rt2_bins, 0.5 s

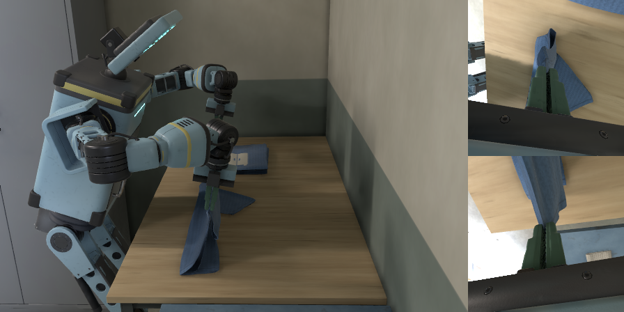R 401 -363 225, -19 2 -98, 98 -2 -19, 3. L 374 302 233, -22 -2 -98, 98 -2 -22, 2. Base. Camera 529 -1630 831, -4 94 -34, 100 3 -3

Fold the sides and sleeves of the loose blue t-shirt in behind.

0 152 128 104 128 128 128 249 153 128 103 128 130 128 250 128 128 128
